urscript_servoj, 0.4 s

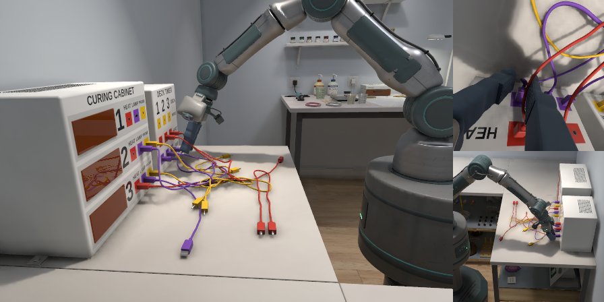R joints -9 40 87 26 36 -31, 708 176 47, 28 31 -91, -40 90 18, 21. Torso joints 38. Base. Camera 164 904 314, 45 -84 -30, -88 -47 -3
servoj([-0.1624, 0.7027, 1.5130, 0.4489, 0.6340, -0.5482])
rq_move(196)
set_torso([0.038])
set_base([0.000, 0.000, 0.0000])

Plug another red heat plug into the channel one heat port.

servoj([-0.1660, 0.6579, 1.5741, 0.4547, 0.6107, -0.5528])
